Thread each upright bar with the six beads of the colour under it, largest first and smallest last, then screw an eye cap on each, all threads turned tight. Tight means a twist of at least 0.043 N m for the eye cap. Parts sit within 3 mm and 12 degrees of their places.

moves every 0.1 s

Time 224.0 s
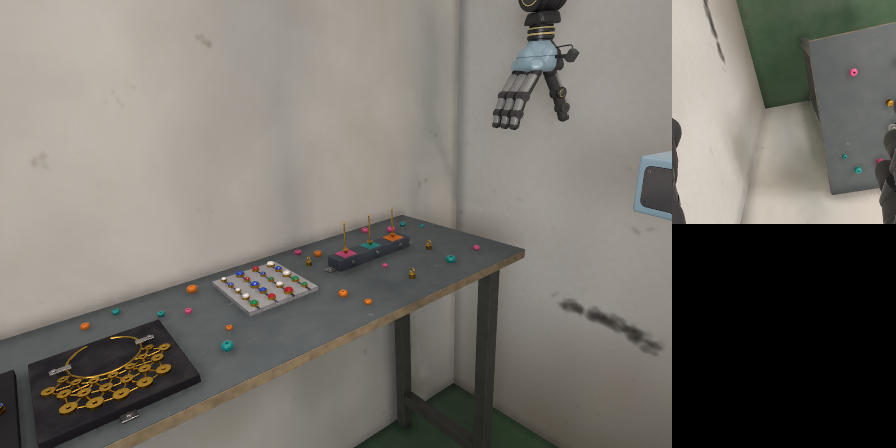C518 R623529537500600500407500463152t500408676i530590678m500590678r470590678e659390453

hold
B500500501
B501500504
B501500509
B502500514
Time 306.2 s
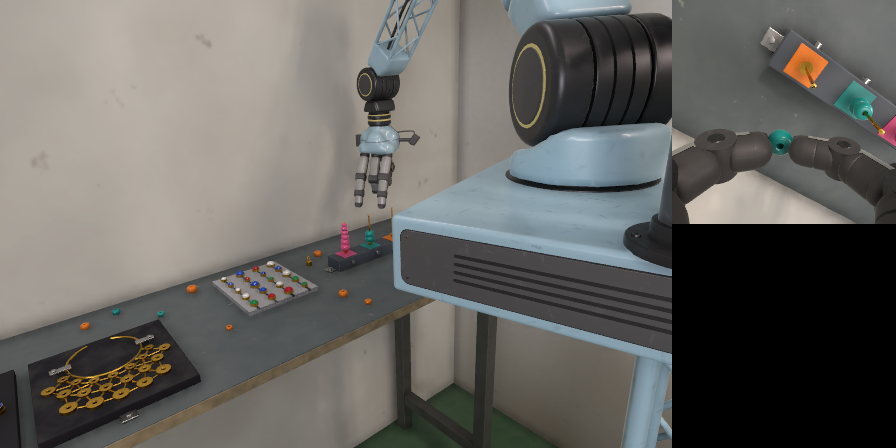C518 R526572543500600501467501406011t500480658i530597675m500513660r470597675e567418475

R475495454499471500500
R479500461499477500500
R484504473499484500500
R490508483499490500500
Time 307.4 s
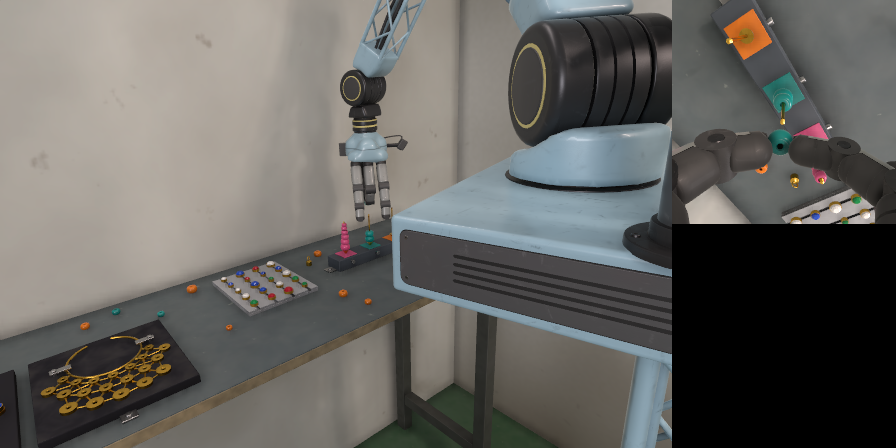C518 R516574525500600501505501400011t500480658i530594676m500513660r470595677e565414471

R500516499
R500513500
R500508500
R501506499
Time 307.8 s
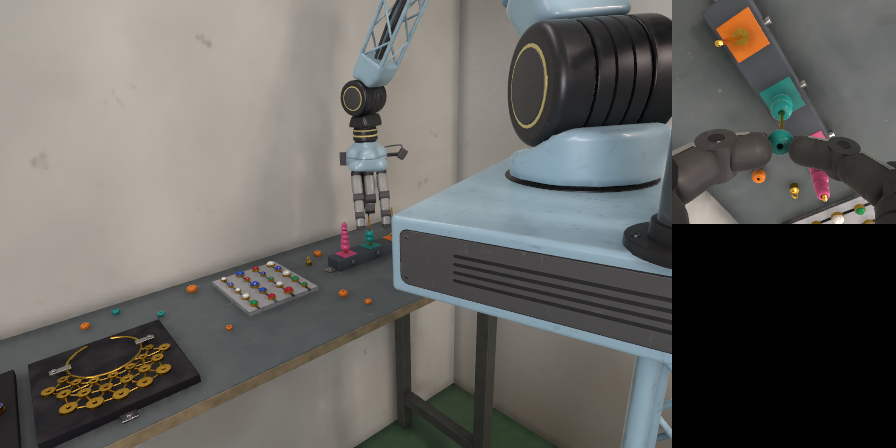C518 R516579525500600501505501400011t500480658i530594676m500513660r470595677e563417473

R500505500
R500507500
R500514500
R500521500
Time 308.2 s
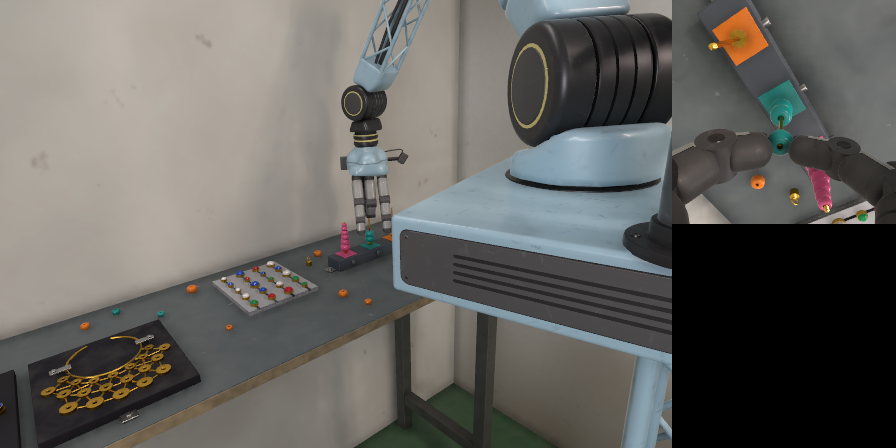C518 R517583524500600501505501400011t500480658i530594676m500513660r470595677e563419475

R500522500
R500519500
R500510500
hold
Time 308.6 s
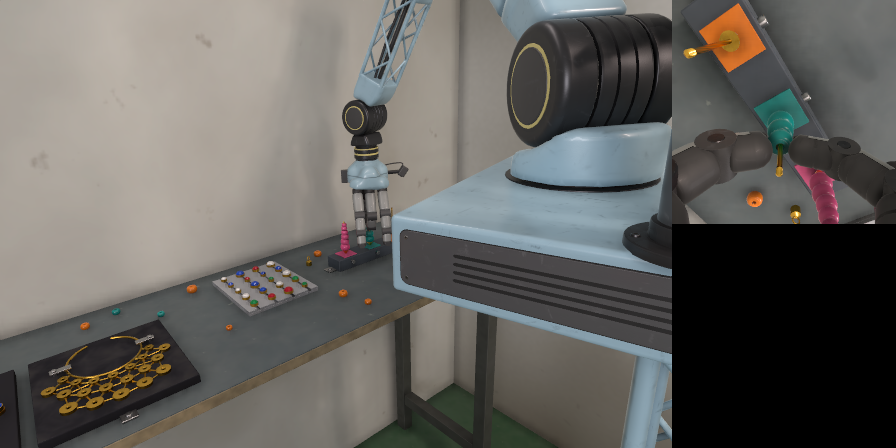C518 R517590524500600500505500400011t500480658i530594676m500513660r470595677e560424479

hold
R500500499
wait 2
R500500500t500503499m500495498
R500501500t500501499m500498499
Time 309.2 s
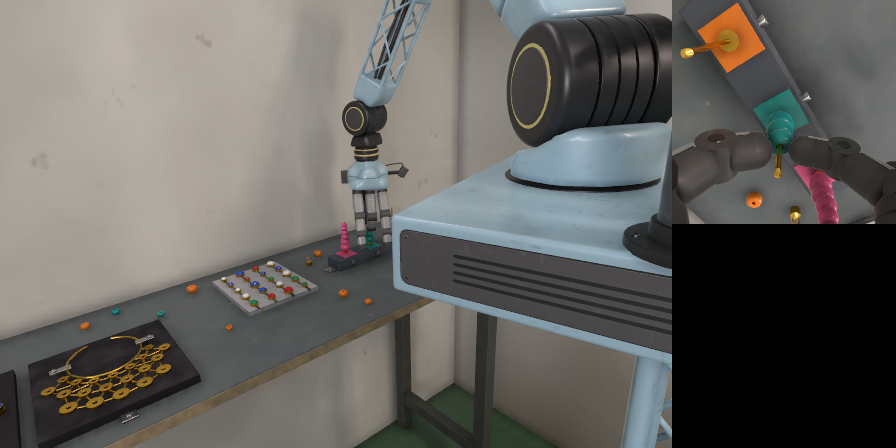C518 R517590524500600501505501400011t500479658i530594676m500513660r470595677e560424479

R500500500t500499500m500501500
R500497500
R500489500t500498500m500502500
R498482499t500497500i500512495m500506500r500511494
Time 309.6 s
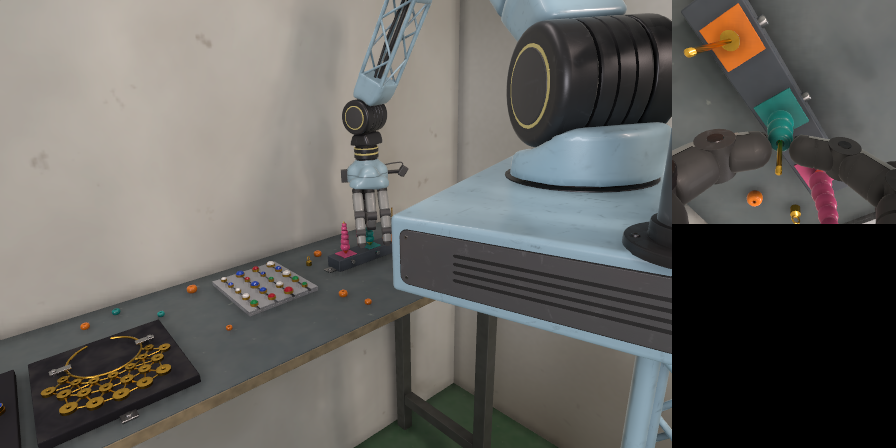C518 R517589524500600501505501400012t500479658i530594676m500514660r470595677e561423478

R488474495499501500500t500494500i500520489m500509500r500517491
R475470491499502501500t500493500i500517490m500510500r500519489e491483483
R460477486499504501500t500495500i500516489r500516489e480487486
R449489482500505501500t500498500i500512491r500512491
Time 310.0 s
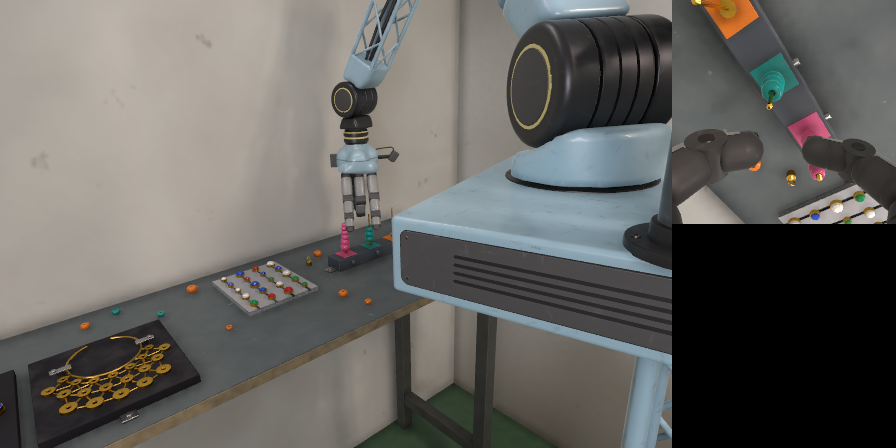C518 R510579522499600500503500400026t500473658i530611667m500523660r470612667e558417472

R445498479499505501500i500511492m500501500r500510492
R444501479499506502500r500507494
R445501479499506502500
R445502480499506502500i500501499
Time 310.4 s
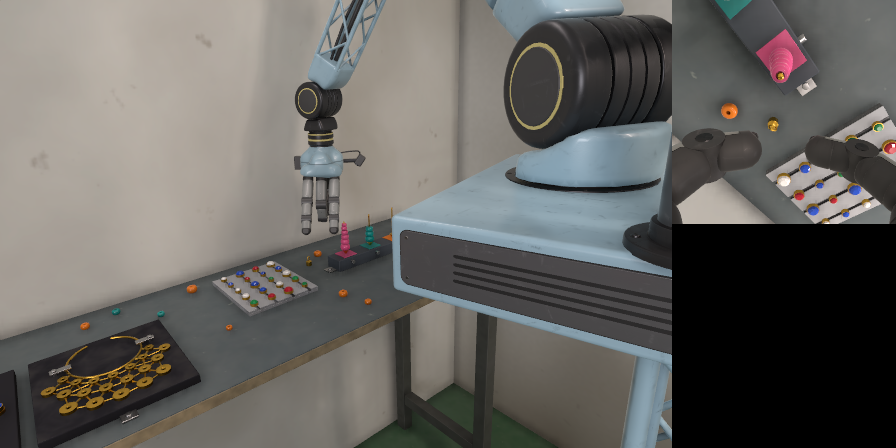C518 R486578512498600499494499400030t500472658i530624657m500525660r470623658e544417470

R444504480499506502500
R445505480500507503500
R445505480500507503500
R446505479500507503500
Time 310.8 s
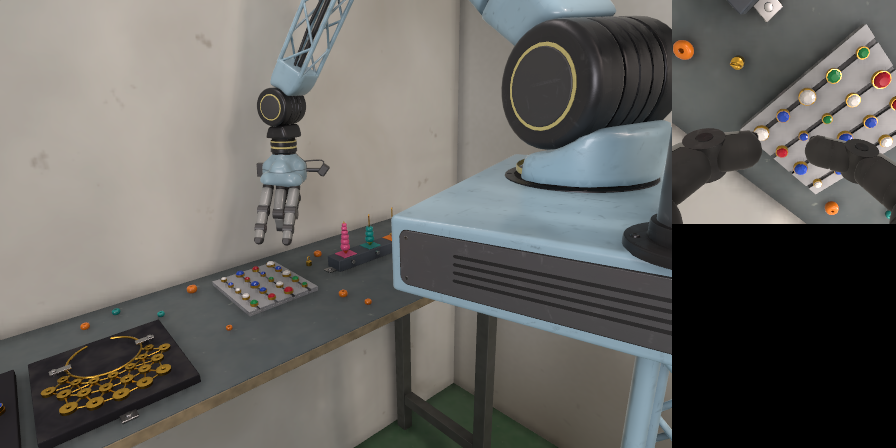C518 R467580504495600499486498401030t500472658i530624657m500525660r470624657e530420467

R445506480499507502500
R445506480500507502500
R445506480500507503500
R446507479500507503500
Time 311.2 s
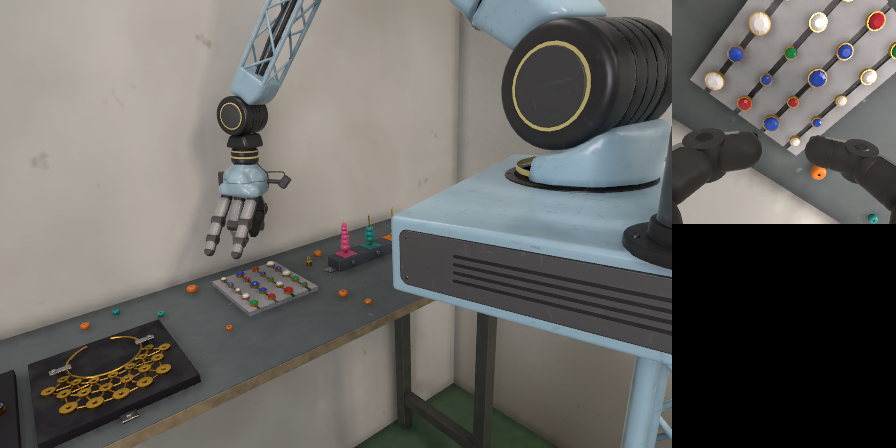C518 R442583494492600499475497403030t500472658i530625657m500525660r470624657e516425464

R446508480500507503500
R445509480500507503500
R445510480500507503500
R446510480500507502500
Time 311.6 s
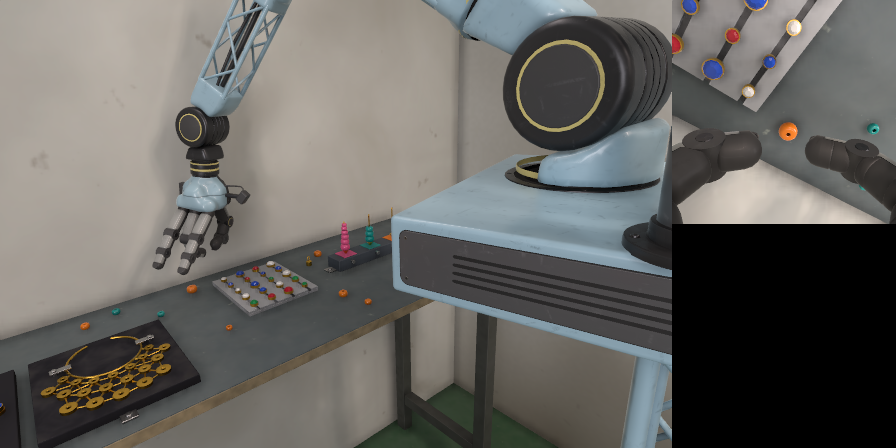C518 R423586486489599499467496406030t500472658i530625657m500525660r470624657e502431459

R447511480500507502500
R447512479501507502500
R447513480501507503500e462522479
R447514480501506503500
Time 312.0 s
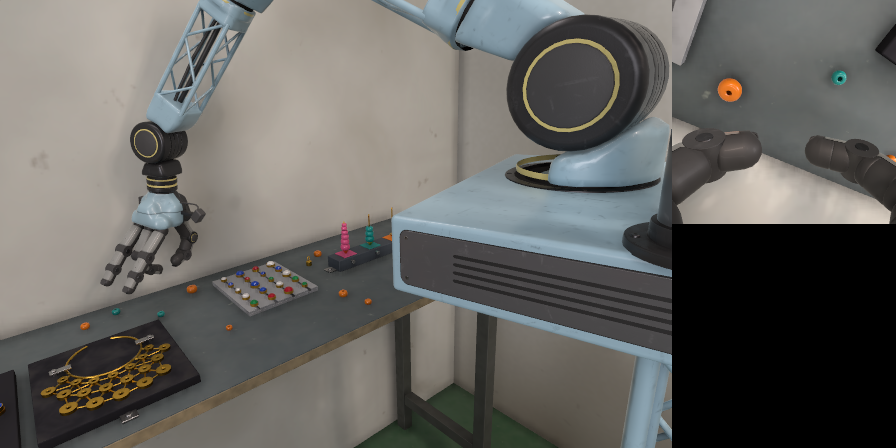C518 R400591476487599501456495410030t500472658i530625657m500525660r470624657e487440451

R448517481500505502500
R450519481500505502500
R458520485501505502500
R468519488501504502500
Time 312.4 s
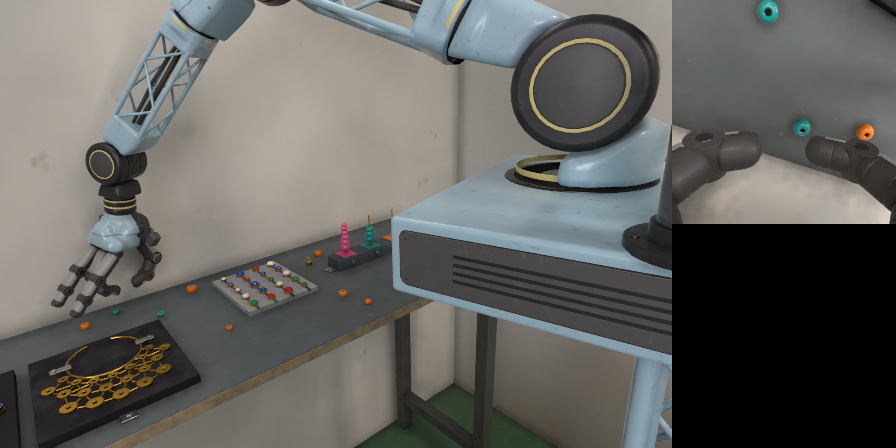C518 R380599468485599502450494414030t500472658i530625657m500525660r470624657e474453444

R481516493
R491514497
R497508500
R500503499500500501500
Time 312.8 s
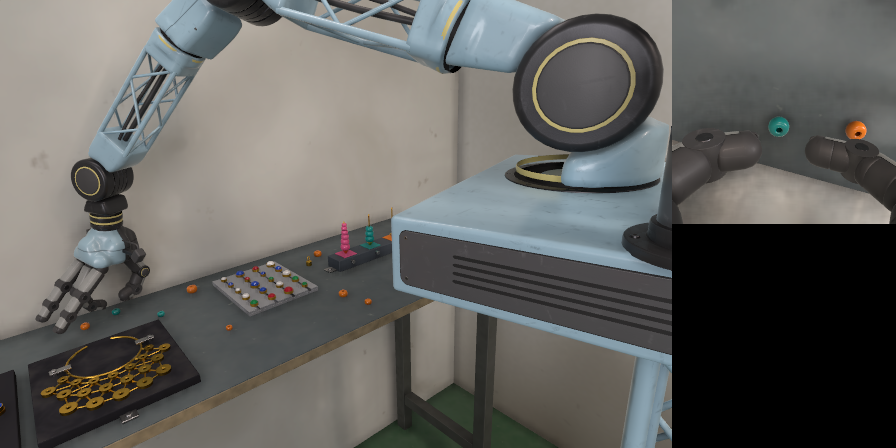C518 R375604466484599502448494415030t500472658i530625657m500525660r470624657e470459442

hold
hold
hold
R500507501t500504500m500496500
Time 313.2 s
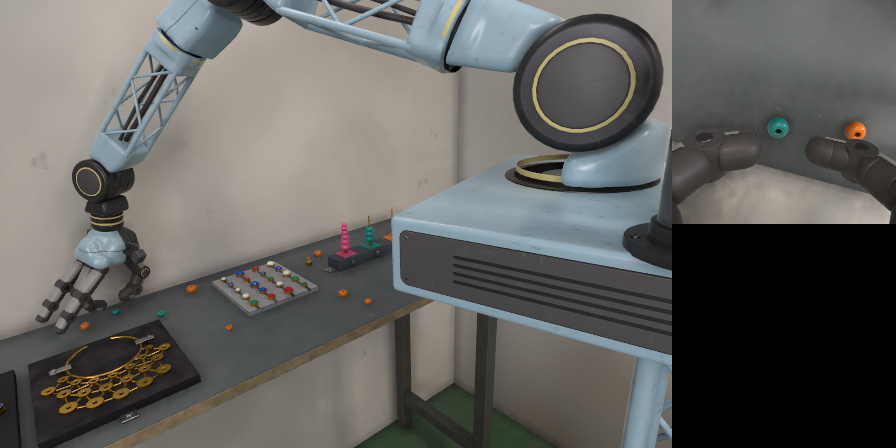C518 R375604466483599502448493415030t500472658i530625657m500525660r470624657e470459442

R500513502501501500500t500505500m500495500
R500515502t500505500m500495500
R499509501t500504500m500495500
R500504501t500503500m500495500
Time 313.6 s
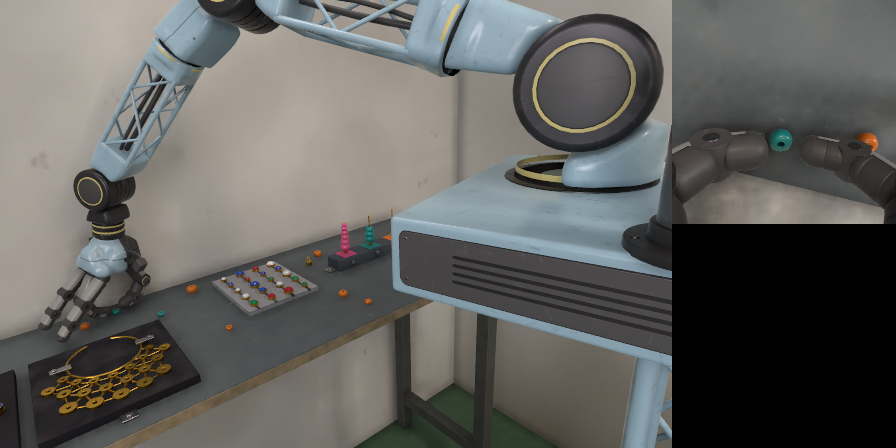C518 R375609466484599503448494415020t500477658i530625657m500520660r470624657e468462442

Rt500503500m500495500
R500500500t500503500m500495500
Rt500504500m500495500
Rt500504500m500495500
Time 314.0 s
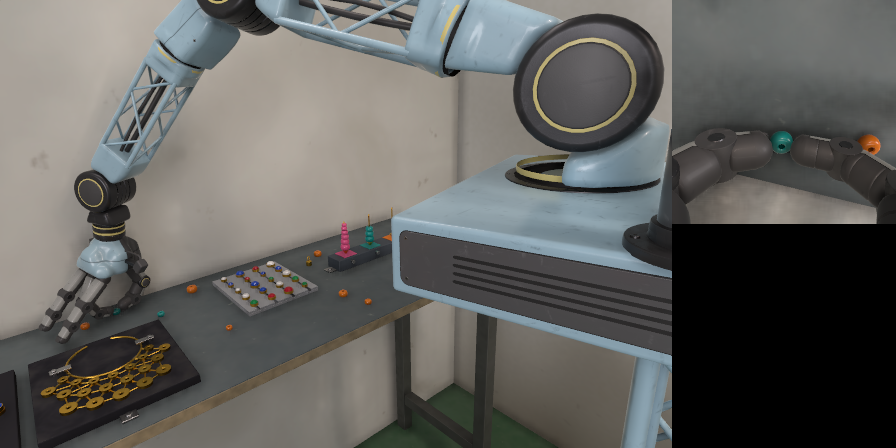C518 R374609466483599503448494415011t500480658i530625657m500514660r470624657e468462442

Rt500505500m500494500
Rt500501498i500499501m500498498
R502496500t500502497i500494505m500495496r500494505
R504489501500499500500i500493506r500493506
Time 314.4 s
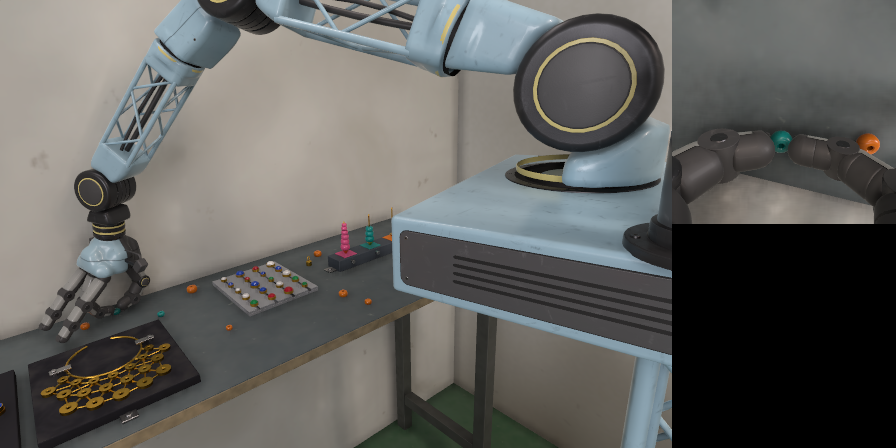C518 R375609466483599503448494415009t500481658i530623658m500513660r470623658e468462442

R516481506500498500500t500504498i500493506m500493497r500492506
R535479513500497500500t500505498i500492506r500492506
R549479518500495500500i500492506r500492506
R555481520500494500500i500492506r500492505
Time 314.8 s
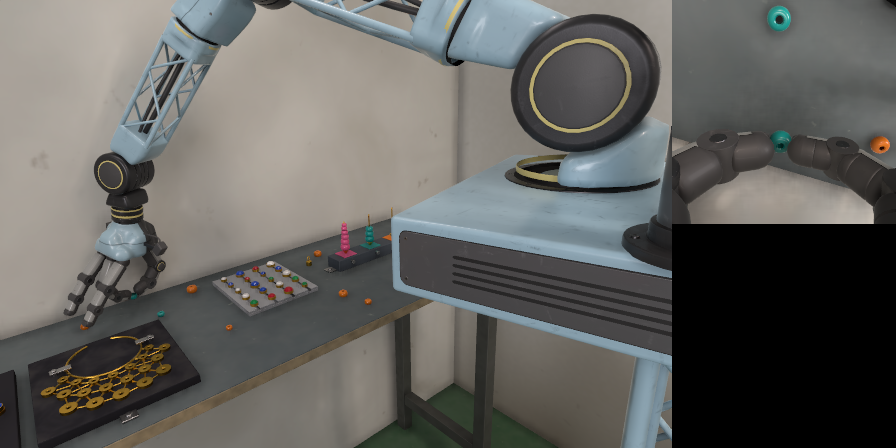C518 R386601471483598503451494413009t500481658i530614666m500513661r470614666e477451446

R555483520499494500500i500492505r500492505
R556484520499494499500i500492505r500492505
R556484521500493499500i500494504r500492505
R556484521500493499500i500493504r500492505
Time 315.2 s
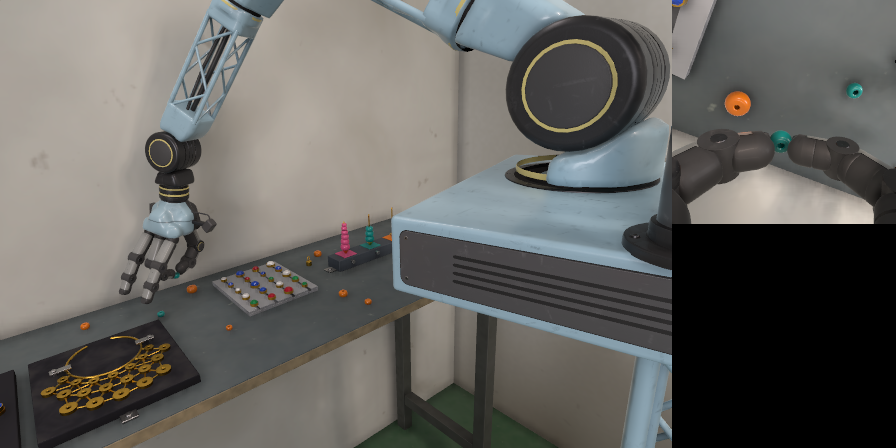C518 R408594480483598502459494409008t500481658i530605672m500513661r470604672e492438455

R555485521500493499500i500495502r500492504
R556486521499493499500i500498501
R556486520499493500500i500498501
R556486521499493500500i500496502r500497501
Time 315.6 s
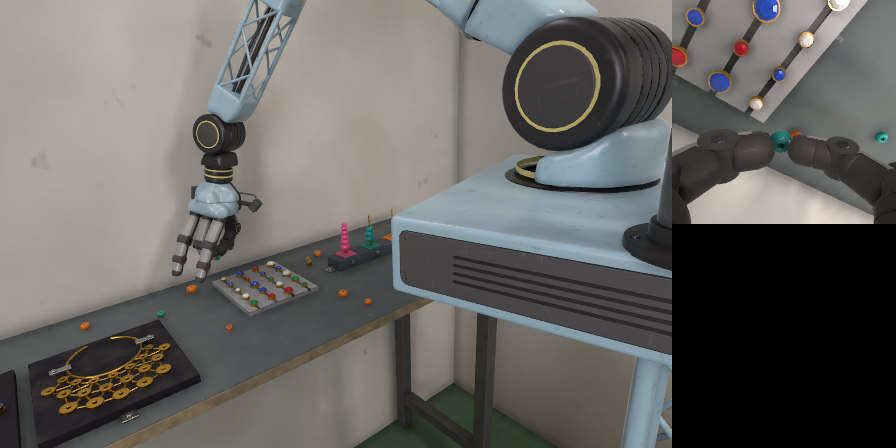C518 R430588489483598500468494405008t500481658i530601674m500513661r470596676e510430464

R556486521500492500500i500497501
R556486521500492499500e546485512
R556487520500492499500i500498501e546486510
R556487521500493499500e548489509
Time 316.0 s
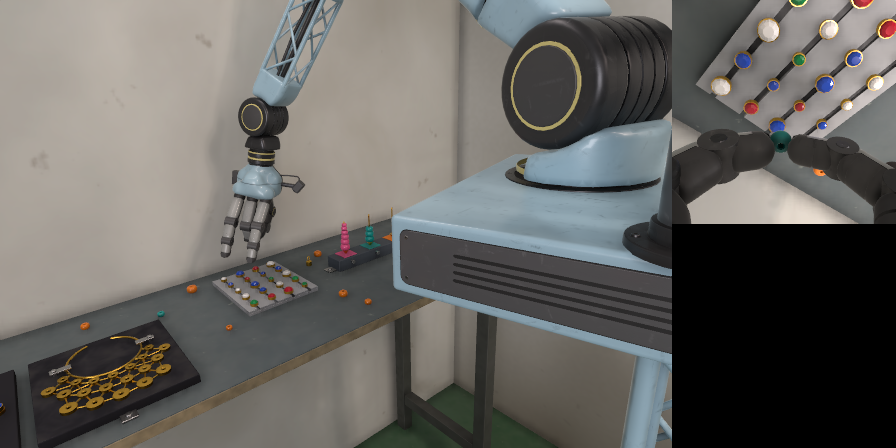C518 R452583498483599498479495402008t500481658i530597675m500513661r470594676e529423469

R556488521499493500500e550491509
R556488521499493500500e551492507
R555487520500492500500e550493506
R556489520500493499500
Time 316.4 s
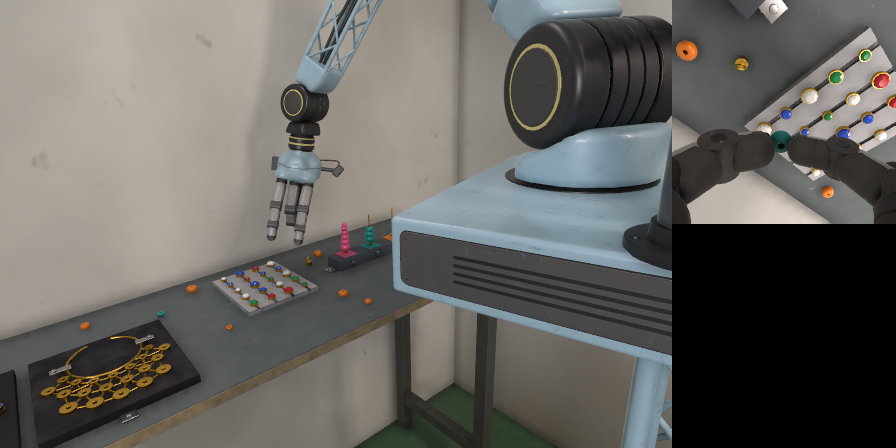C518 R474578507483598496489494401008t500481658i530596676m500513661r470594676e549420473

R557489521500493499500
R557490521499494499500
R557490521500494500500
R556491521500494500500
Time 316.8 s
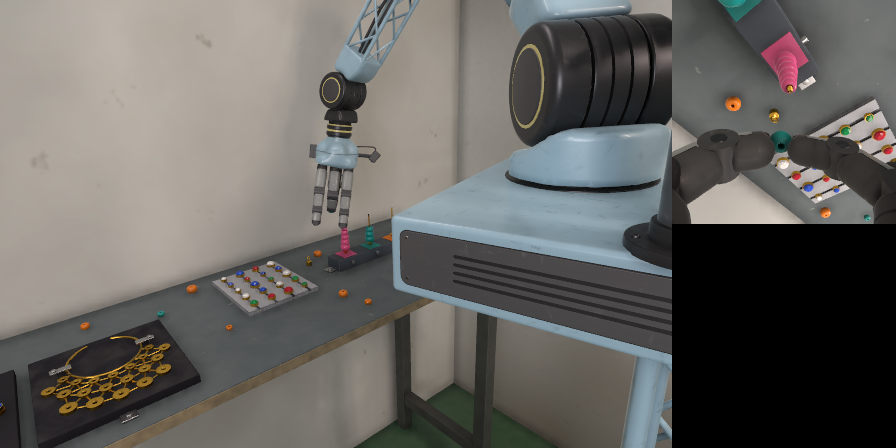C518 R496574516484599494499494400008t500481658i530596676m500513661r470594676e568418474

R552494519500495500500
R544497516500496499500
R531500511500497500500
R520503507
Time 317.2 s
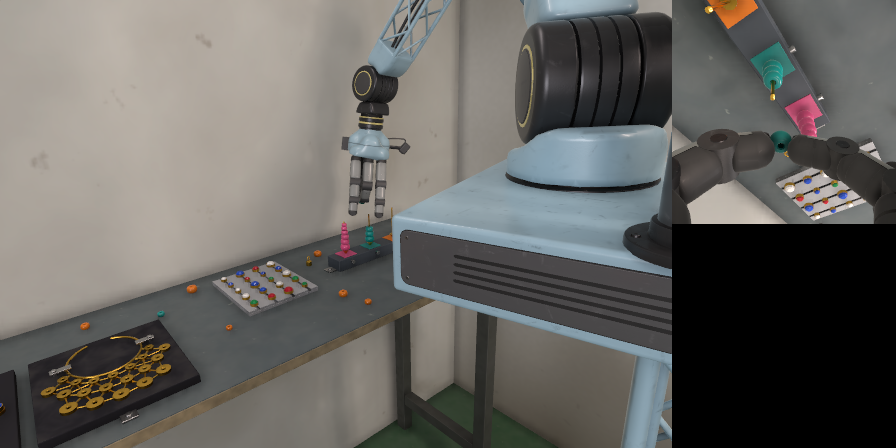C518 R514572523484599494505494400008t500481658i530596676m500513661r470594676e583419474

R512504504500499500500
R505503502
R501501500500500499500
Rt500504498i500499500m500492496
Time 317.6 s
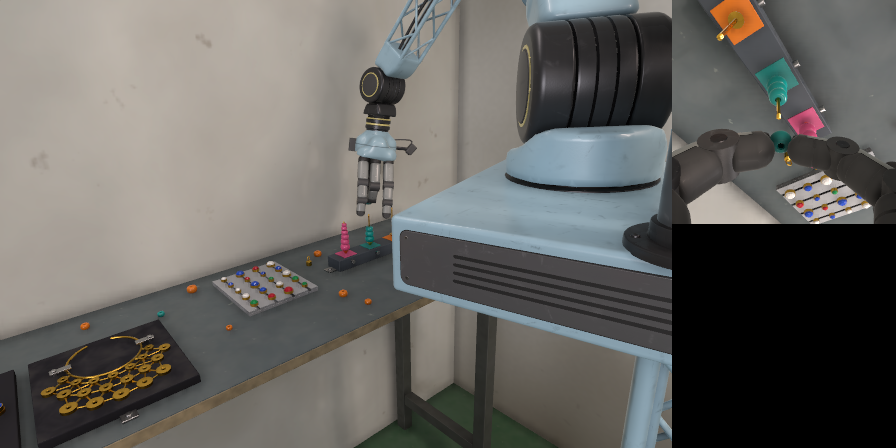C518 R517573524484599493506494400008t500481658i530596676m500513661r470594676e585420475

hold
R499501500
R499507500501500499500
R499514501501500497500
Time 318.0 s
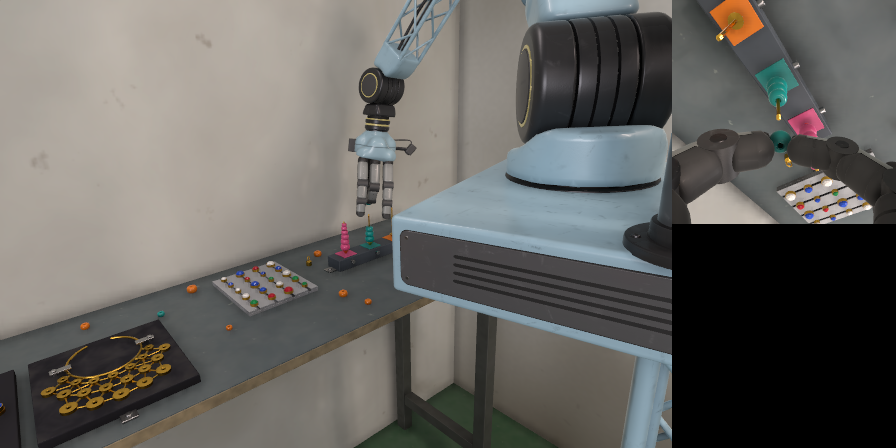C518 R517573524485599493506494400008t500481658i530594676m500512661r470594676e584420475

R499516500
R499513500
R501508500
R500506500
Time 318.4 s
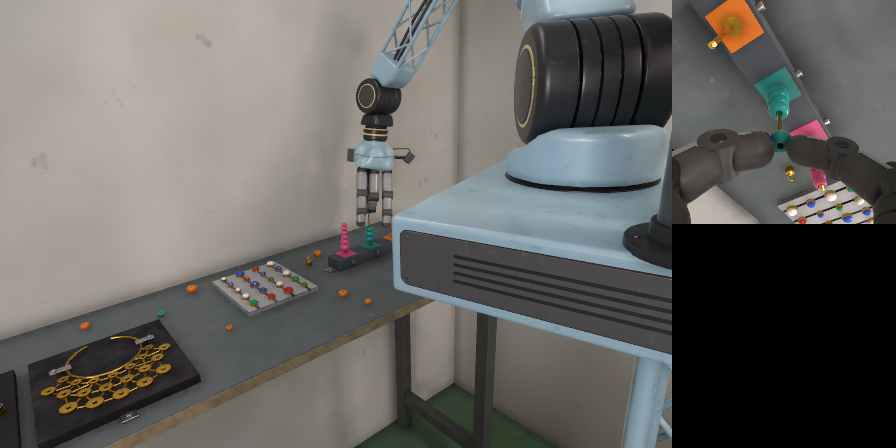C518 R517579525487599494506495400008t500481658i530594676m500512661r470594676e580422478

R500505500
R500507500
R501515500
R500522500
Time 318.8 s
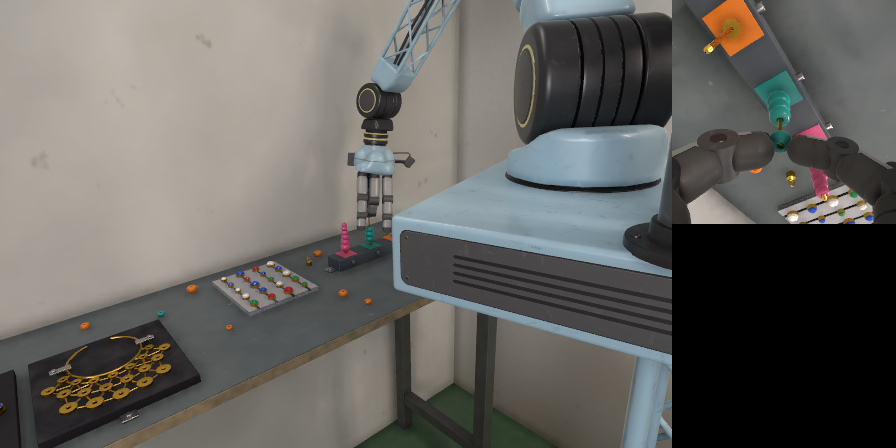C518 R517583525487599494506495400008t500481658i530594676m500512661r470594676e580424479

R500517500
R500507500
hold
hold
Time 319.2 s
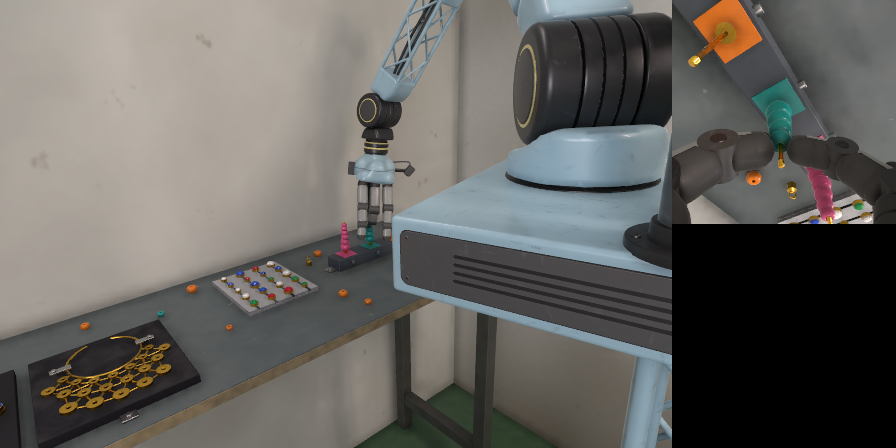C518 R517587524487599494506495400008t500481658i530594676m500512661r470594676e579427482

hold
R500500500t500502499m500496498
R500501500t500499500m500499500
R500500500m500501500
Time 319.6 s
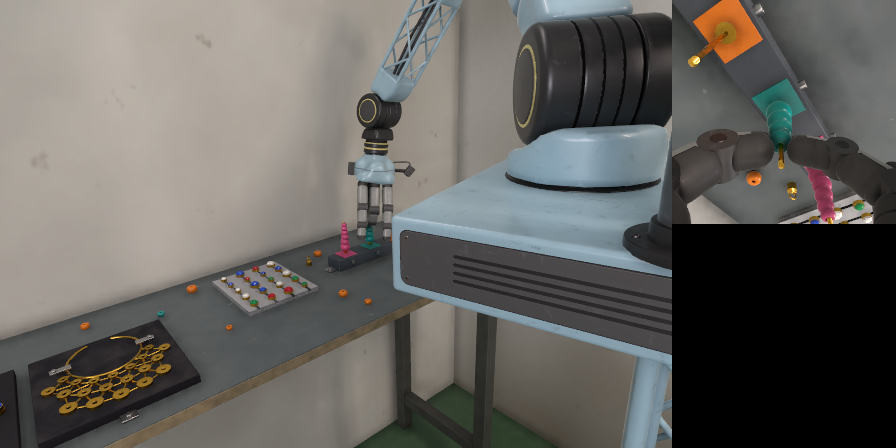C518 R517588525487599494506495400009t500480658i530594676m500512661r470594676e578427482

R500497500t500499500
R500489500t500498500m500502500
R497483498500499500500t500496500i500514493m500506500r500514493
R483479492500496500500t500493500i500517491m500509500r500520489
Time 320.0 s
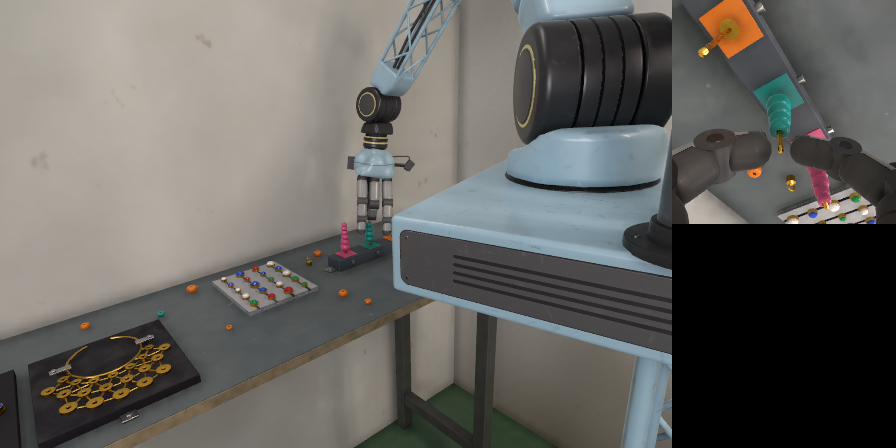C518 R516583524487599494506495400015t500478659i530601674m500516661r470601673e579425480

R466480483501492499500t500493499i500517490m500510499r500522487
R453486477501490499500t500496499i500515489r500516489
R448494474501488499500t500499500i500514489r500511491
R448500474500487499500i500511491m500501500r500507494
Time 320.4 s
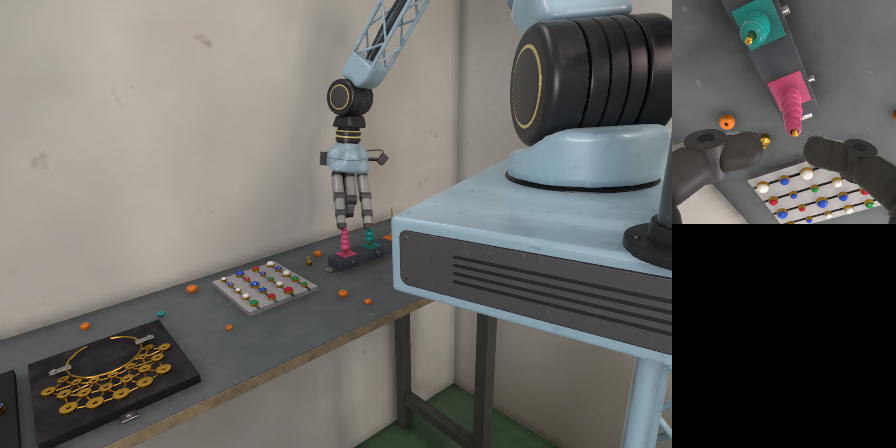C518 R501578516489599494519496402027t500473658i530618662m500524660r470620661e570421477

R447502474500487498500r500505496
R447504474501486498500
R447505474501485499500i500502499
R448506473501485499500
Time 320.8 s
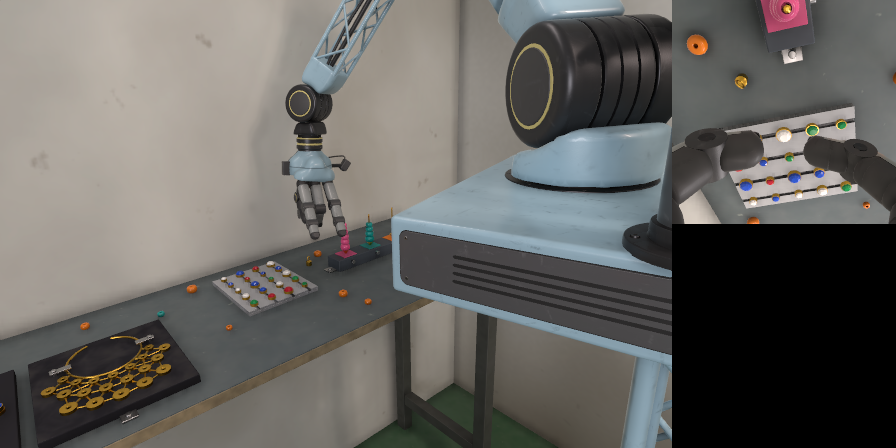C518 R478580503493600493540496408027t500474658i530625657m500524660r470625657e554423477

R448506474501485499500e457508498
R447506474502485499500e456509497
R447508473502485499500
R448509474502484499500
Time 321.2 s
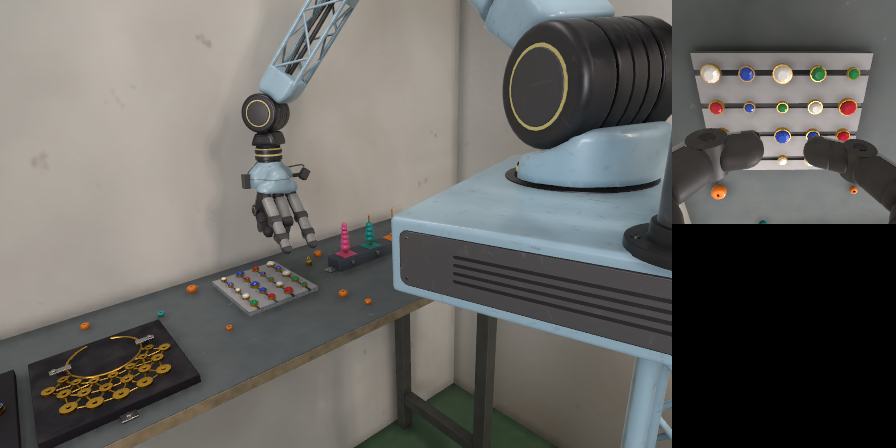C518 R457583492496600494558497419027t500474658i530625657m500524660r470625657e537427476

R448509474502484499500
R448509474502485499500
R449510474502485500500
R449512474502485500500
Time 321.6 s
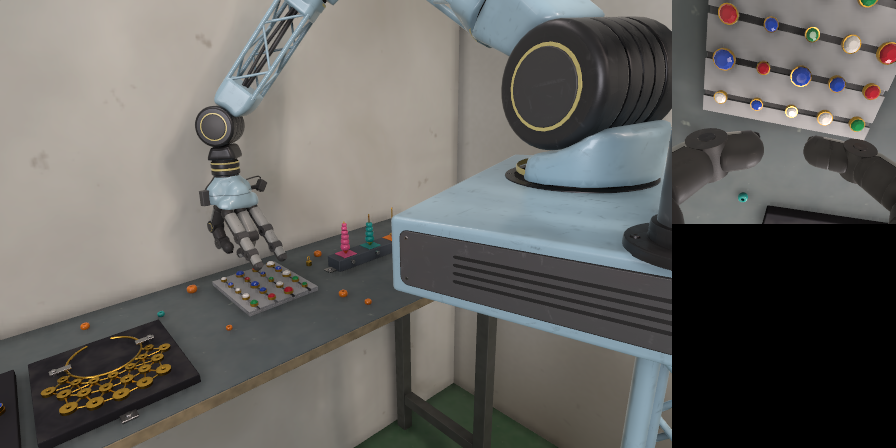C518 R437587481499600496574498433027t500474658i530625657m500524660r470625657e521434474

R449513474502485500500
R448515474502486500500
R449516475502487500500
R451518476502487500500
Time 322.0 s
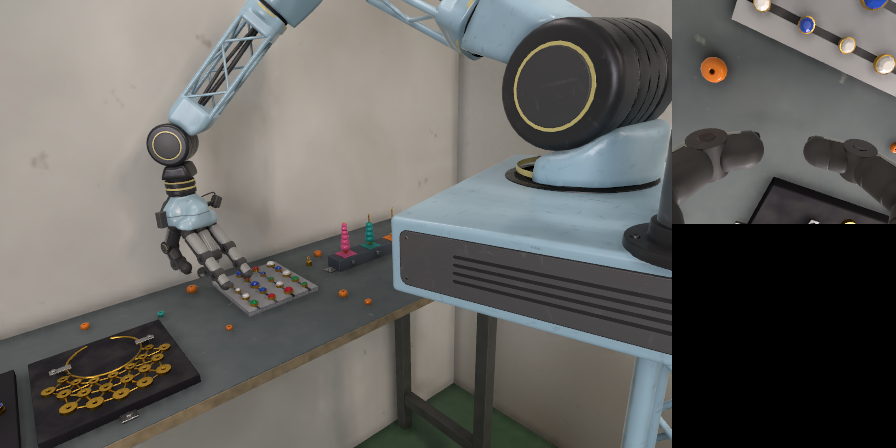C518 R417593470500600498586499449027t500474658i530625657m500524660r470625657e504444471

R453520476502488500500
R461522480501490501500
R471521485501493501500
R484518492501495501500
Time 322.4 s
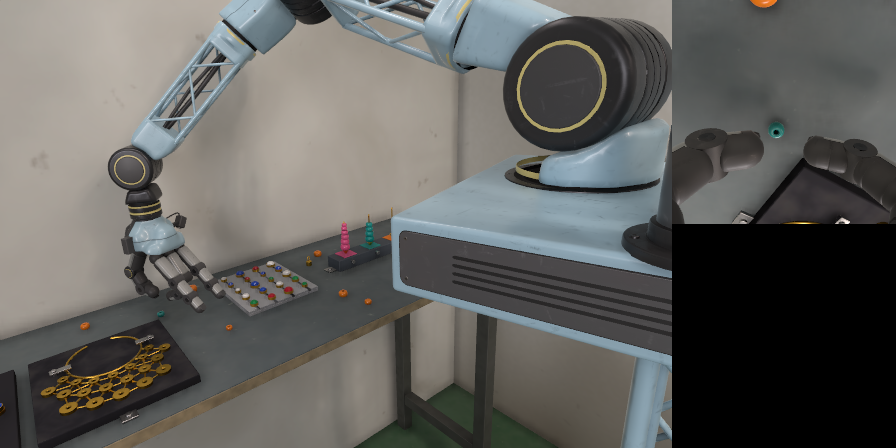C518 R403601462501600500592499461027t500474658i530625657m500524660r470625657e491455466

R492514496501497501500
R497508499
hold
hold
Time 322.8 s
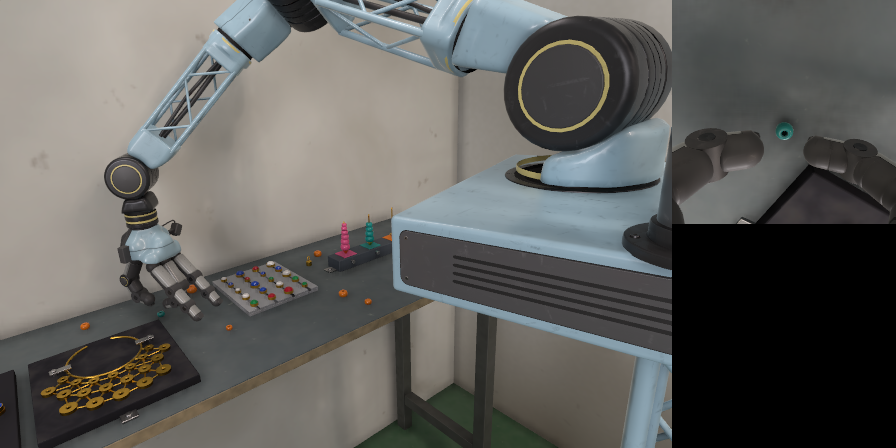C518 R401604461500600500593500462027t500474658i530625657m500524660r470625657e488458465

hold
hold
R501507499t500504499m500497500
R501513498500499500500t500505499m500495500
R501515498
